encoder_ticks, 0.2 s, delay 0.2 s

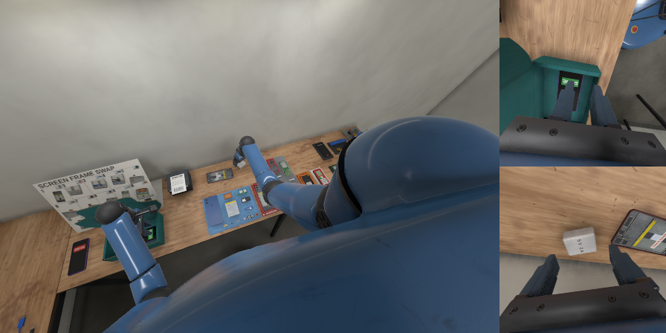R joints 10 25 61 7 -70 -23, 636 -286 61, 29 6 -96, -21 98 0, 81. L joints 7 6 105 0 -112 72, 459 263 149, 0 0 -100, -98 19 0, 29. Torso joints 788. Base. Camera 91 -35 898, 48 -28 -83, -50 -87 0
2157,2329,2742,2123,1253,1787,81,2129,2115,3247,2048,779,2869,29,788,0,0,2048

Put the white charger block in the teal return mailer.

2158,2347,2653,2126,1323,1778,81,2129,2115,3247,2048,779,2869,29,788,0,0,2048
